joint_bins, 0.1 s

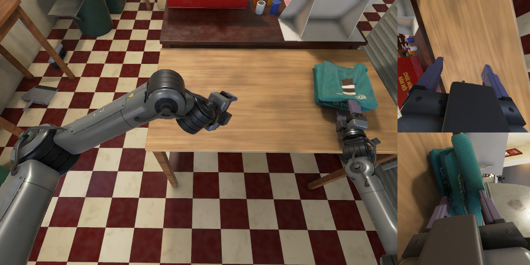R joints 24 42 -26 58 11 4 -40, 718 -551 843, 99 -15 -9, 9 -1 100, 60. L joints 69 20 -66 101 -68 -42 23, 574 -49 977, 58 -39 -71, -59 39 -70, 79. Torso joints 357. Base. Head 5 62. Camera 224 5 1471, 47 4 -88, 8 -100 0

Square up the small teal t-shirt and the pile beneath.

126 129 128 131 129 127 128 162 128 128 128 128 128 128 128 215 128 128 128 128 128 128
